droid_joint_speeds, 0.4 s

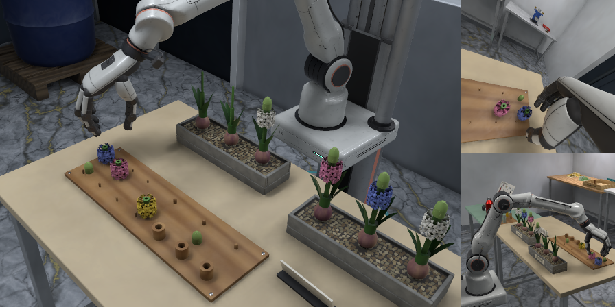R joints 12 20 87 -25 45 9, 737 -149 105, -2 0 -100, 91 -42 -2, 56, tips 21 28 177, 30 105 178, 5 106 178, -18 106 172, -40 109 155. Torso joints 339. Base. Camera 1207 818 764, -55 -60 -58, -75 66 3

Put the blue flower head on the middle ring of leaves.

[-0.03, 0.12, -0.09, -0.05, -0.03, 0.10, 0.59, 0.000, 0.000, 0.000, 0.000, 0.000, 0.000, 0.000, 0.000, 0.000, 0.000, 0.000, 0.000, 0.000, 0.000, 0.000, 0.000, 0.000, 0.000, 0.000]
